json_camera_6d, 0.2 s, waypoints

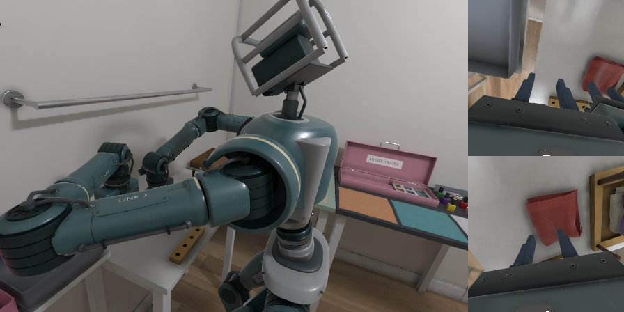R -263 195 831, -9 83 55, 39 -48 79, 44. L -333 189 674, -11 92 37, 37 -30 88, 44. Base. Camera 586, 10 -93 -36
{"right": {"position": [-0.263, 0.195, 0.831], "rotation": [-0.916, -0.282, 0.284, 0.391, -0.476, 0.788], "gripper": 0.044}, "left": {"position": [-0.333, 0.189, 0.674], "rotation": [-0.921, -0.233, 0.311, 0.373, -0.304, 0.877], "gripper": 0.044}, "base": [0.000, 0.000, 0.000]}

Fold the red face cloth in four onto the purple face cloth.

{"right": {"position": [-0.265, 0.196, 0.831], "rotation": [-0.917, -0.281, 0.283, 0.389, -0.476, 0.788], "gripper": 0.044}, "left": {"position": [-0.332, 0.188, 0.670], "rotation": [-0.921, -0.233, 0.311, 0.372, -0.300, 0.878], "gripper": 0.044}, "base": [0.000, 0.000, 0.000]}
